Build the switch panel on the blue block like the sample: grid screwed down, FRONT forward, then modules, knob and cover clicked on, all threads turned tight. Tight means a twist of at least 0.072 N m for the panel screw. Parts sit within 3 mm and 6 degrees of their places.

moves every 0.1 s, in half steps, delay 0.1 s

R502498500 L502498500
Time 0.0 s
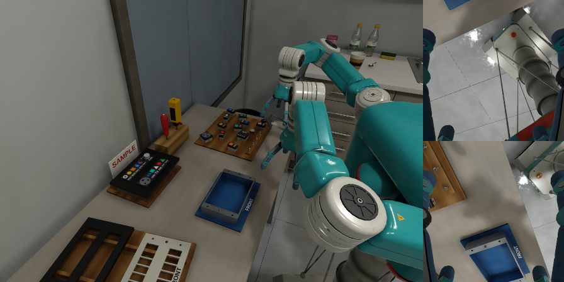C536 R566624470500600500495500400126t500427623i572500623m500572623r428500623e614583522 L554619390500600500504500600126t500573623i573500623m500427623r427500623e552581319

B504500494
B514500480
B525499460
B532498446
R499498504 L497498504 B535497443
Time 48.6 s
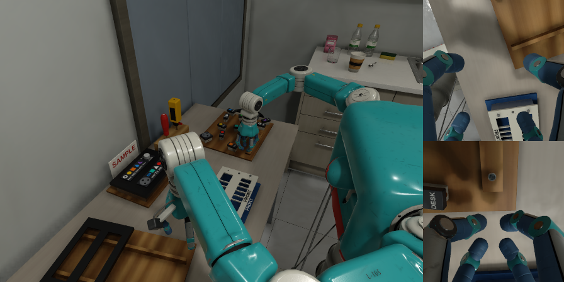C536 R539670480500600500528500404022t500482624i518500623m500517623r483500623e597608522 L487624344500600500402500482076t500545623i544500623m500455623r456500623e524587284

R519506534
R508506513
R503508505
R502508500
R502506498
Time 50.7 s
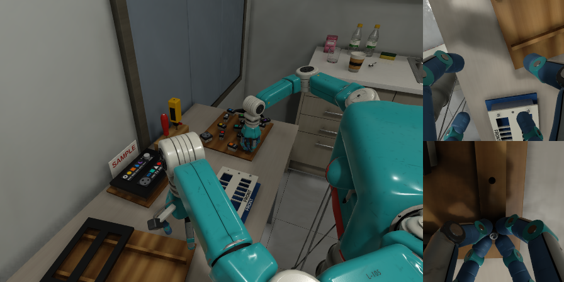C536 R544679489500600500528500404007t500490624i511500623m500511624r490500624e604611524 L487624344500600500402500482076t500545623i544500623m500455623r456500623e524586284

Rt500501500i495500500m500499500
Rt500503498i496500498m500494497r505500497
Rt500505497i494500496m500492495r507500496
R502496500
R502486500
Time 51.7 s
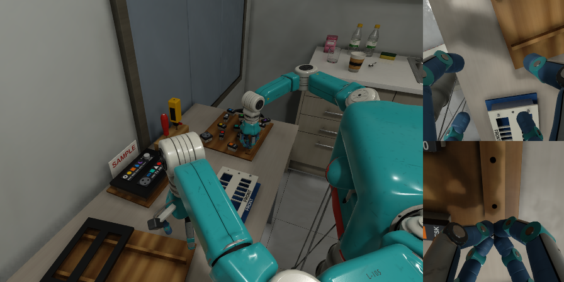C536 R541672485500600500528500404005t500491624i509500623m500510623r491500623e602609523 L487624344500600500402500482076t500545623i544500623m500455623r456500623e524586284

R448476412502500500500
R446476414
R448476412
R448476412
R451478417
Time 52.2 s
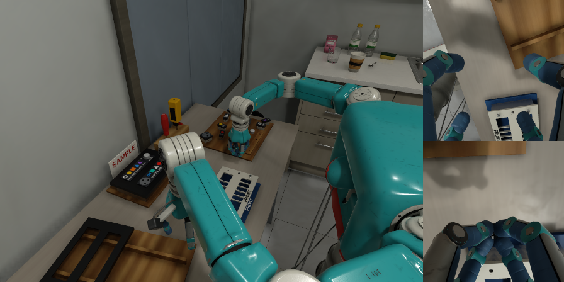C536 R526666462500600500528500404005t500492624i509500623m500510623r491500623e581612512 L487624344500600500402500482076t500545623i544500623m500455623r456500623e524586284

R456480424
R469488446
R481494466
R492502485
R499506494
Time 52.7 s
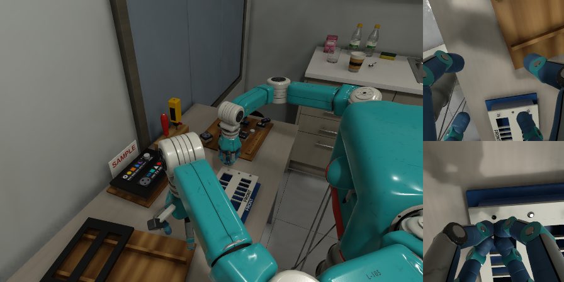C536 R517663447500600500527500404005t500492624i510500623m500510623r491500623e567612498 L487624344500600500402500482076t500545623i544500623m500455623r456500623e524586284

R500508500
R502506500
hold
hold
hold
R502502502
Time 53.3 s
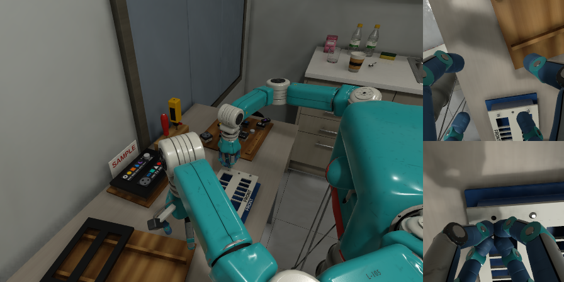C536 R517666447500600500528500404005t500492624i510500623m500510623r491500623e567613497 L487624344500600500402500482076t500545623i544500623m500455623r456500623e524586284

R502506502
R502508500
R502506500
R502508500
R502508500
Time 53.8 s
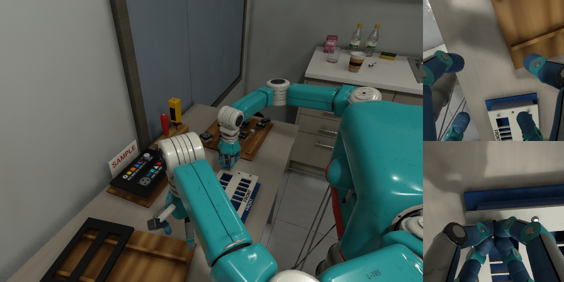C536 R517668447500600500528500404005t500492624i510500623m500510623r491500623e567614497 L487624344500600500402500482076t500545623i544500623m500455623r456500623e524586284

R502508498
R502508498
hold
hold
hold
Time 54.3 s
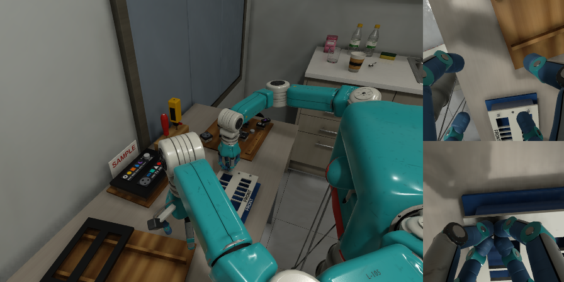C536 R517670447500600500527500404005t500492624i510500623m500510623r491500623e567615497 L487624344500600500402500482076t500545623i544500623m500455623r456500623e524586284

R500502500
R500506500t500504497i497500498m500496498r505500497
Rt500501499i499500499m500499499r502500499
Rt500499500i501500500m500501500r499500500
Rt500497501i502500500m500502500r498500500
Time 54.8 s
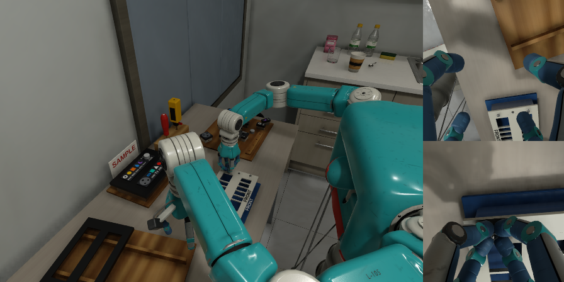C536 R517671447500600500527500404007t500491623i511500623m500511623r490500623e567616497 L487624344500600500402500482076t500545623i544500623m500455623r456500623e524586284

Rt500496500i503500500m500503500r496500500
Rt500496500i504500500m500504500r495500500
Rt500496500i504500500
Rt500497500i502500500m500502500r497500500
hold
hold
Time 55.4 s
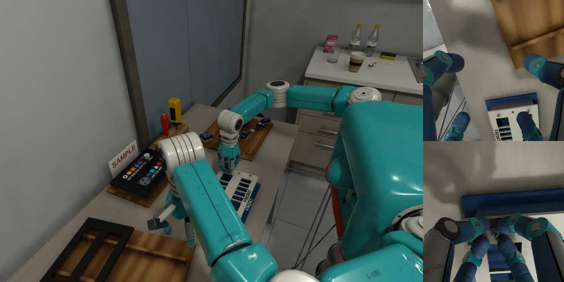C536 R517671447500600500528500404017t500485623i515500623m500515623r485500623e567616497 L487624344500600500402500482076t500545623i544500623m500455623r456500623e524586284

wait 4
R502482500t500492500i508500501m500508500r492500500
R503466505t500484500i517500501m500516500r484500500
R502452525t500483500i518500500m500518500r482500500
R500446549
R496438570
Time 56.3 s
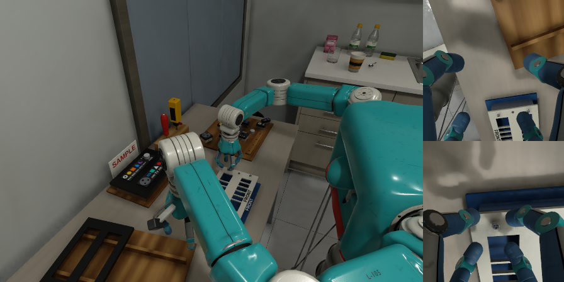C536 R516664450500600500527500404048t500469624i530500623m500530623r470500623e569611500 L487624344500600500402500482076t500545623i544500623m500455623r456500623e524586284

R495436580
R497438581
R496438583i501500500
R494436582
R495436580
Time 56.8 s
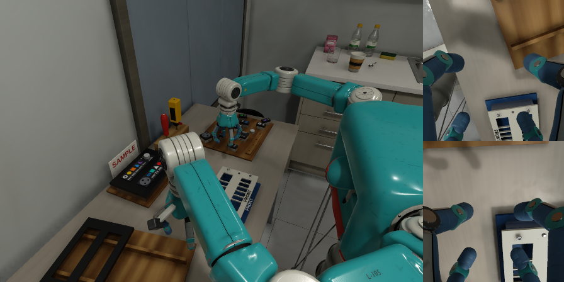C536 R515650470500600500527500404055t500466624i534500623m500534623r465500623e575603508 L487624344500600500402500482076t500545623i544500623m500455623r456500623e524587284

R497438581500500500500
R496436583
R496438583
R494436582
R497438581500500500500e506454499
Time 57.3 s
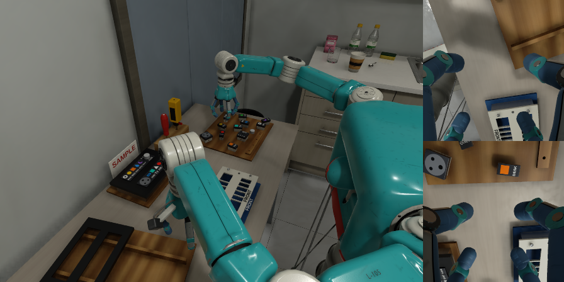C536 R513632494500600500527500404055t500466624i534500623m500534623r465500623e581593512 L487624344500600500402500482076t500545623i544500623m500455623r456500623e524587284

R497436581e507446495
R497438579e500456490
R497444568e490472486
R497460552
R496472534
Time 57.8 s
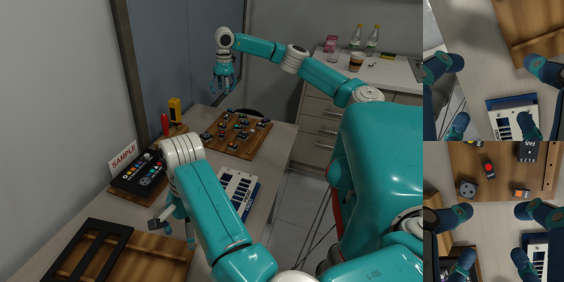C536 R512617515500600500527500404055t500466624i534500623m500534623r465500623e580583509 L487624344500600500402500482076t500545623i544500623m500455623r456500623e524586284

R501486516
R501492504
hold
hold
hold
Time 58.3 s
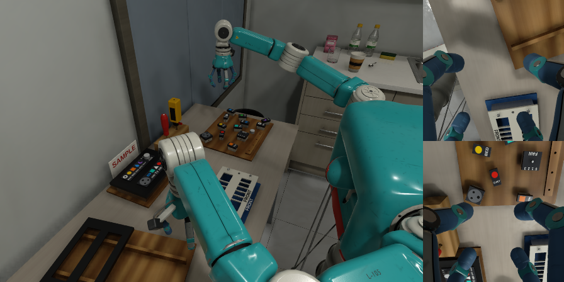C536 R512615518500600500527500404055t500466624i535500623m500534623r465500623e580582508 L487625344500600500402500482076t500545623i544500623m500455623r456500623e524586284

B500500494
B500500482
B499500467
R506496501 L504496503 B499499455
R506498501 B499497446
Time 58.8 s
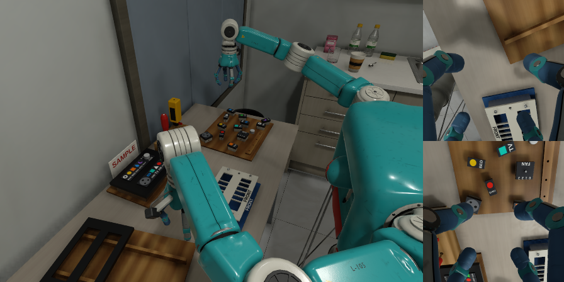C536 R524614526500600500519500402055t500466624i534500623m500534623r465500623e590582510 L484624354500600500400500491076t500545623i544500623m500455623r456500623e517586291

R502498502 L500498502 B498496438
B498494430
B499491426
R502498500 L500498502 B499489423
B498486426
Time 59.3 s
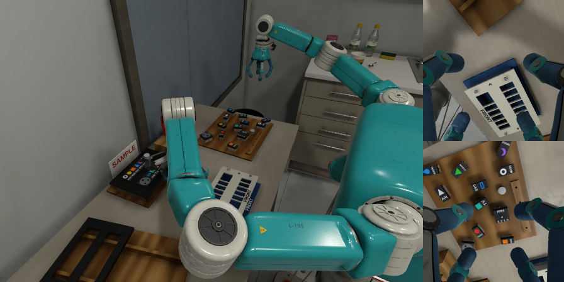C536 R563615544500600500494500400055t500466624i535500623m500534623r465500623e624582512 L482624388500600500401500516076t500545623i544500623m500455623r456500623e497586319

B498483428
B499480432
B500478437
R500500502 B501475447
L500498498 B502473457
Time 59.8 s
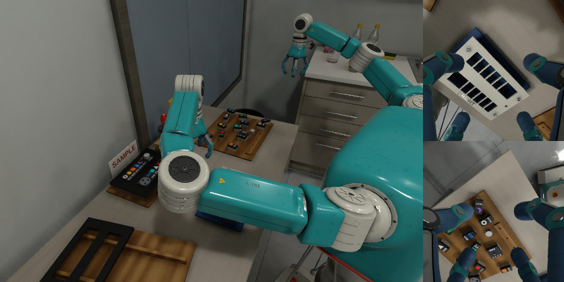C536 R600615550500600500473500404055t500466624i535500623m500534623r465500623e650582506 L486624416500600500407500537076t500545623i544500623m500455623r456500623e487586343

B503472469
R498498500 B503470485
L501498496 B507469497
B518469499
R503498505 B534468512
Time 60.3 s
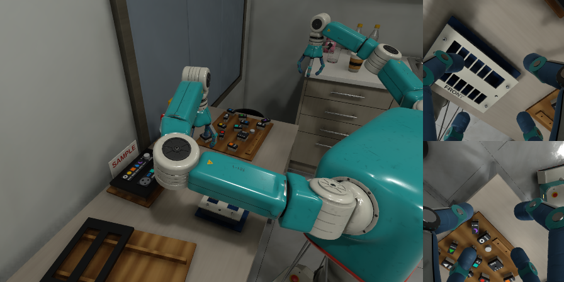C536 R617614551500600501462501408055t500466624i535500623m500534623r465500623e663582502 L490624430500600500412500547076t500545623i544500623m500455623r456500623e482586358

L492504509 B546469518
L489504504 B552470518
R500496498 B550471519
B541471521
B527471522
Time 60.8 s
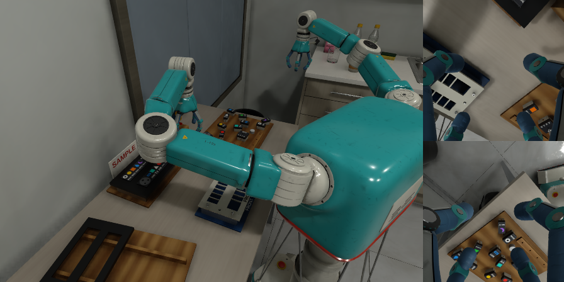C536 R605615572500600500460500408055t500466624i535500623m500534623r465500623e651582520 L475625453501600500413501549076t500545623i544500623m500455623r456500623e466586382

hold
hold
hold
hold
hold
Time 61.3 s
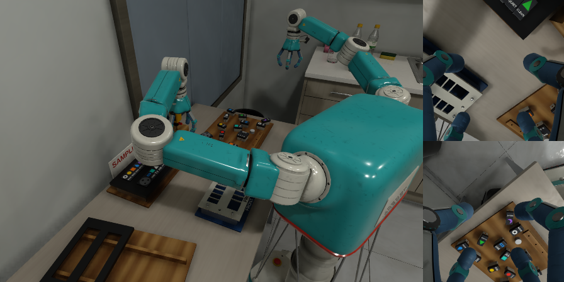C536 R596614573500600500465500406055t500466624i535500623m500534623r465500623e645582525 L472624448500600500410500545076t500545623i544500623m500455623r456500623e466586378

R500498498
hold
hold
hold
hold
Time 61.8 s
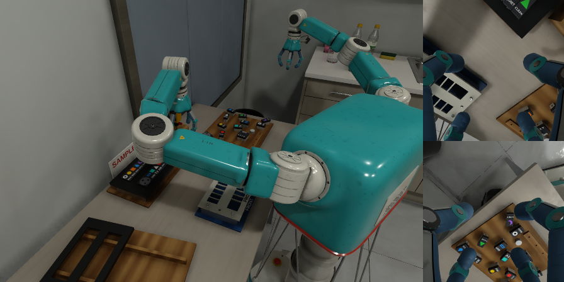C536 R597615573500600500464500407055t500466624i535500623m500534623r465500623e645582524 L472624449500600500411500545076t500545623i544500623m500455623r456500623e466586379

B500500502
B500500509
B502500520
B502500534
R494498499 L496500497 B502501543
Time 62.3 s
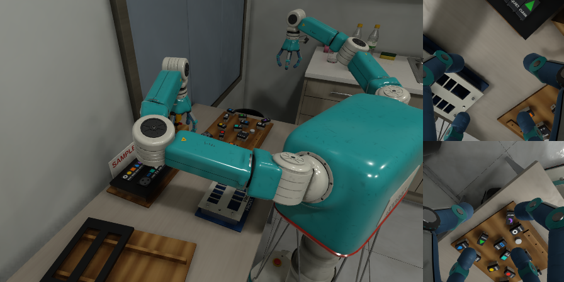C536 R590615573500600500468500405055t500466624i535500623m500534623r465500623e640582526 L471624443500600500409500541076t500545623i544500623m500455623r456500623e468586372

R496496497 B502502548
B501504555
L500498498 B501506561
B501508567
R498498500 B501510572
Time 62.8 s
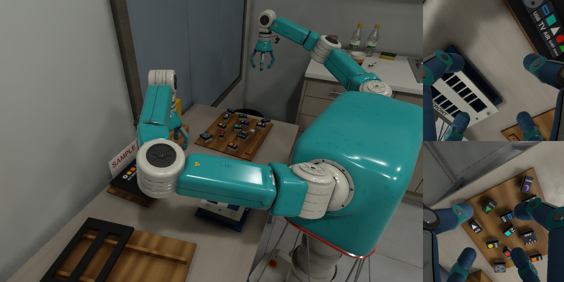C536 R553614568500600500489500401055t500466624i535500623m500534623r465500623e612582533 L465624415500600500402500521076t500545623i544500623m500455623r456500623e477586346

R498498500 L500498500 B500513575
B500515576
B500518575
R500498498 B500521575
B499524570
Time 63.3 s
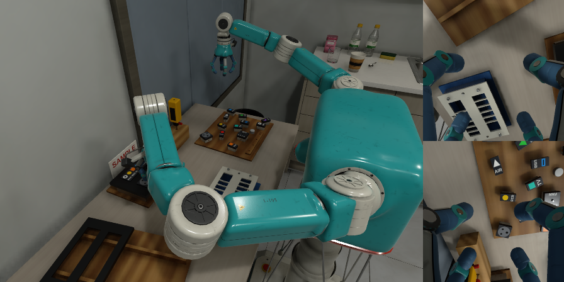C536 R505614549500600500519500402055t500466624i535500623m500534623r465500623e572582533 L466624377500600500400500491076t500545623i544500623m500455623r456500623e498586314

B498527567
B499530567
L502496498 B500532570
B501535561
B503537552
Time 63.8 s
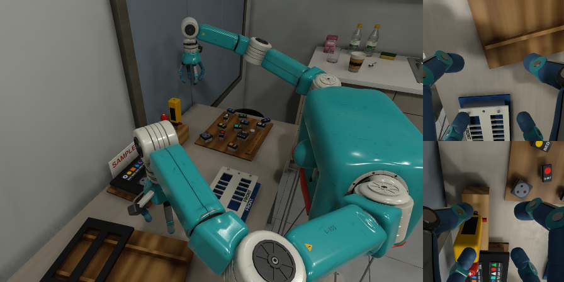C536 R474614525500600500541500409055t500466624i535500623m500534623r465500623e543582525 L475625349500600500405501468076t500545623i544500623m500455623r456500623e521586295

B504539547
R499498496 B505541526
R501498504 L498500502 B505543510
L505492507 B504543507
R508494501
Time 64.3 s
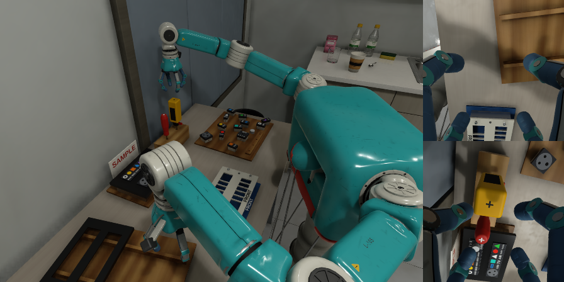C536 R460615512500600500551500414055t500466624i535500623m500534623r465500623e529582519 L481624337500600500409500458076t500545623i544500623m500455623r456500623e533586288

L502498498
hold
L500498502
hold
hold
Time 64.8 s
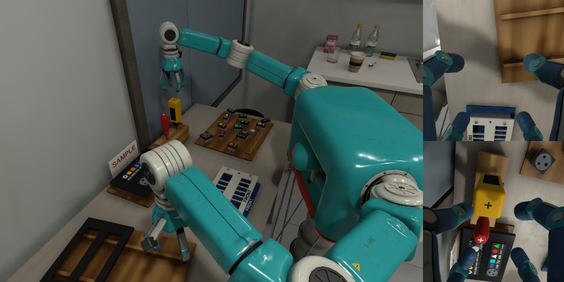C536 R461615512500600500551500414055t500466624i535500623m500534623r465500623e529582519 L481625337500600500409500458076t500545623i544500623m500455623r456500623e533586288

hold
R502498500500486500500 B500500500
R502500500500472500500
R503502496500450500500
R504504511500438500500 L501498506500502500500
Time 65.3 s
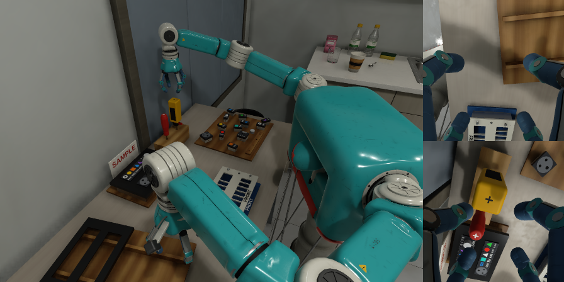C536 R461615510500600500568500427055t500466624i535500623m500534623r465500623e529583519 L483624336500600500410500457076t500545623i544500623m500455623r456500623e534586288

R502510511500428500500 L497498508
R501506504500424502500
R501504496500420502500 L505496495
R497508495500420500500 L505498495
R494510499500420500500 L502498498500498500500
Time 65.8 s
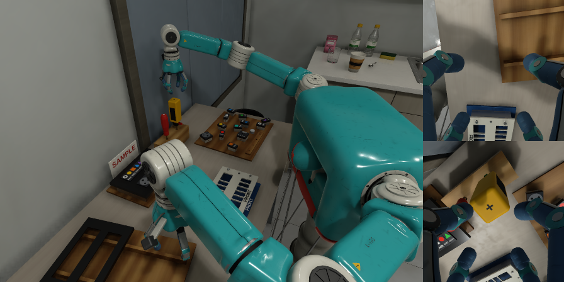C536 R461617512500600500598500480055t500466624i535500623m500534623r465500623e529584521 L481624337500600500409500458076t500545623i544500623m500455623r456500623e533586289

R498508502500422500500
R502506502500422500500
R502506502500422500500
R500508502500422500500
R498508502500422500500
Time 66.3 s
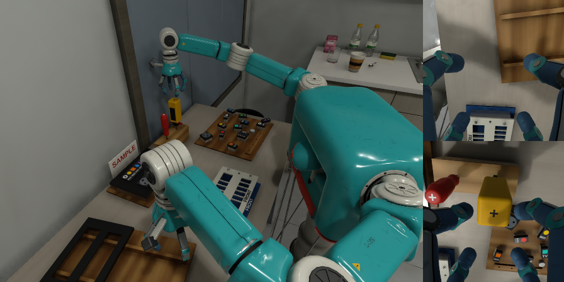C536 R460621513500600500583500556055t500466624i535500623m500534623r465500623e529585520 L481624337500600500409500458076t500545623i544500623m500455623r456500623e533586288

R500506502500424502500
R502506502500430502500
R502508502500448500500
R500510502500468500500
R500506500500486500500
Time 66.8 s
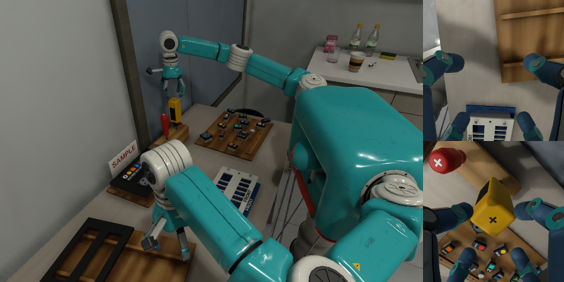C536 R459623513500600500544500590055t500466624i535500623m500534623r465500623e529586521 L481624337500600500409500458076t500545623i544500623m500455623r456500623e533586288

R502500500500496500500
hold
hold
R502508498
R504524499
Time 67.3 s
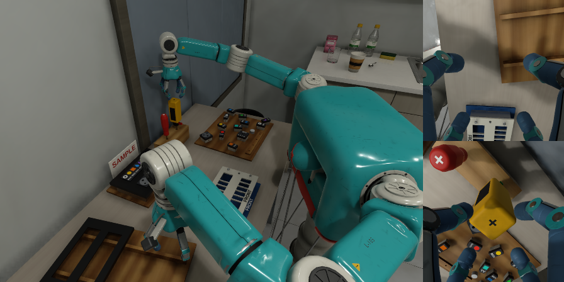C536 R459625513500600500541500591055t500466624i535500623m500534623r465500623e529587521 L481624337500600500409500458076t500545623i544500623m500455623r456500623e533586288

R504538501
R502546500
R502550500
R502552500
R502554500
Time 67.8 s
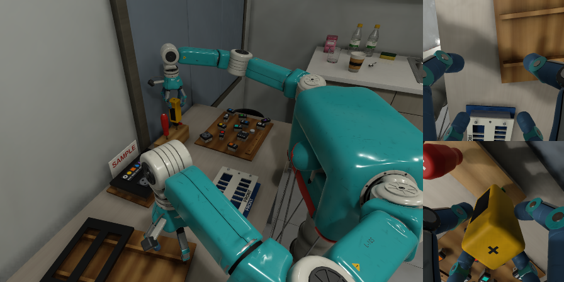C536 R459636513500600500541500591055t500466624i535500623m500534623r465500623e529592523 L481624337500600500409500458076t500545623i544500623m500455623r456500623e533586288

R500550500
R500542500
R502530500
R502514500
hold
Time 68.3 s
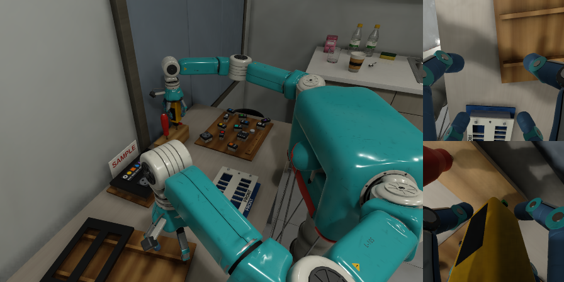C536 R459648513500600500541500591055t500466624i535500623m500534623r465500623e530598525 L481624337500600500409500458076t500545623i544500623m500455623r456500623e533586288

R502498498
Rt500505500i496500500m500495500r505500500
R502496500t500511500i488500500m500488500r512500500
Rt500510497i487500497m500486496r514500496
Rt500503500i498500500m500497500r503500500
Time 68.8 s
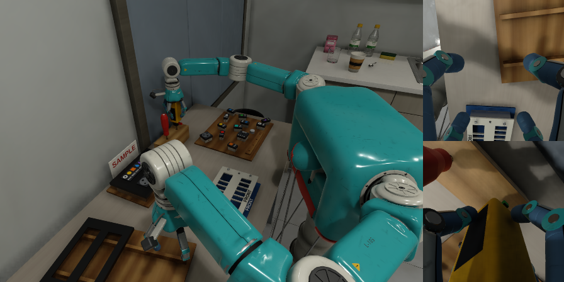C536 R459648513500600500541500591039t500474623i527500623m500526623r474500623e530599525 L481624337500600500409500458076t500545623i544500623m500455623r456500623e533586288

Rt500505498i495500498m500494498r506500498
Rt500518493i477500490m500476490r523500490
Rt500529484i462500476m500461475r539500475
Rt500533478i458500468m500456466r543500467
R502492500t500530480i460500471m500459469r540500470
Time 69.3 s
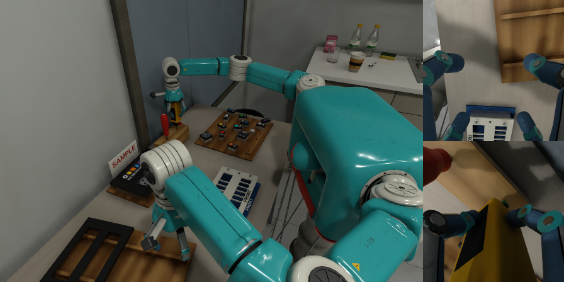C536 R459649513500600500541500591035t500476622i524500622m500525622r476500622e530599525 L481624337500600500409500458076t500545623i544500623m500455623r456500623e533586288

R502478500t500528483i463500475m500461473r538500474
R502460500t500527484i464500476m500462474r537500475
R502444498i465500477m500463475r536500476
R504436499t500526485i465500478m500463476r536500477
R504432501m500464476r535500477
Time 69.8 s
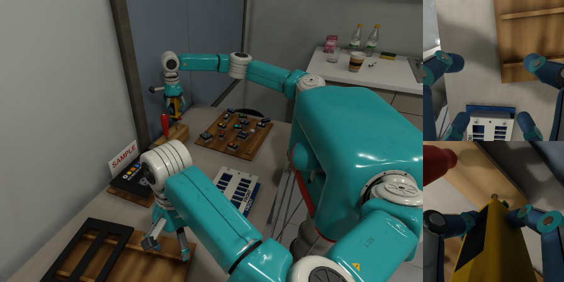C536 R459641513500600500541500591035t500476622i525500622m500525623r476500622e530596524 L481624337500600500409500458076t500545623i544500623m500455623r456500623e533586288

R504434501t500525486i466500479
R502444500m500464477r535500478
R502456498
R502474498
hold
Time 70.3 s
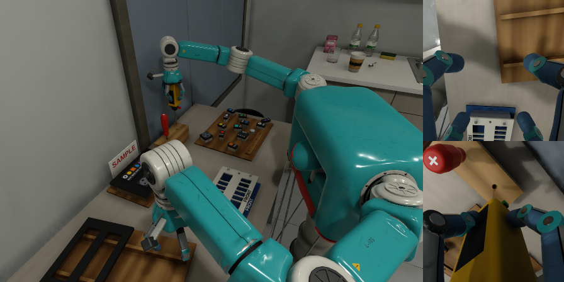C536 R459627513500600500541500591035t500476622i525500622m500525623r476500622e529589522 L481624337500600500409500458076t500545623i544500623m500455623r456500623e533586288

hold
hold
R516494490500490500500
R530492477500478500500
R550492458500462500500
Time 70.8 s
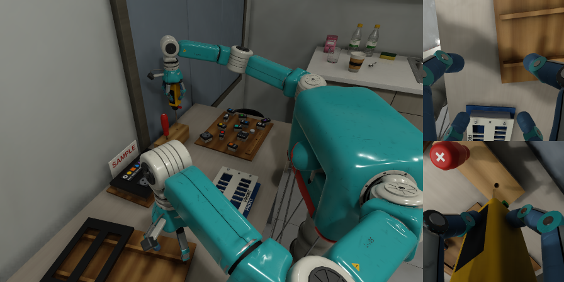C536 R462627511500600500534500594035t500476622i525500622m500525623r476500622e531589524 L481624337500600500409501458076t500545623i544500623m500455623r456500623e533586288

R565496440500448500500
R576498432500438500500
R581498428500434500500
R581498428500432500500
R581498427500432500500
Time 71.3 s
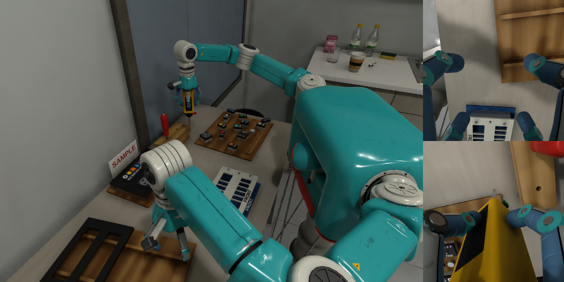C536 R481627493500600500478500598035t500476622i525500622m500525623r476500622e538589532 L481624337500600500409501458076t500545623i544500623m500455623r456500623e533586288

R579498426500434500500
R579498426500434500500
R579498426500434498500
R579498428500434498500e488496488
R579500426500432498500e481496481
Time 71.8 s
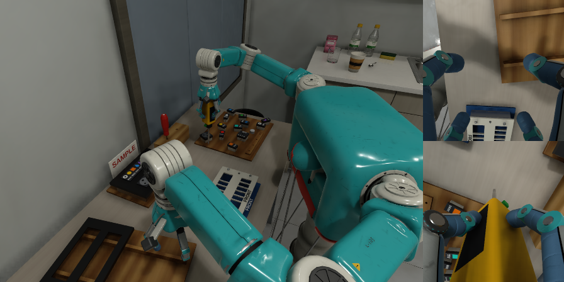C536 R501628472500600500425500567035t500476622i525500622m500525623r476500622e538589532 L481624337500600500409500457076t500545623i544500623m500455623r456500623e533586288

R579500428500434500500
R579498428500434500500
R577498428500434498500
R577498426500434498500
R579500426500434500500
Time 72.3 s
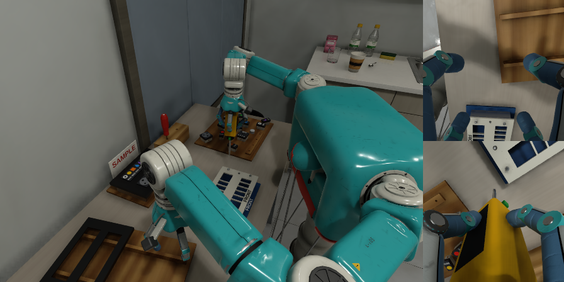C536 R522628452500600500401500511035t500476622i525500622m500525623r476500622e528590522 L481624337500600500409500457076t500545623i544500623m500455623r456500623e533586288

R574500431500438500500
R570498437500442500500e460494426
R551500452500456498500e472492438
R534502469500472498500
R516504487500488500500
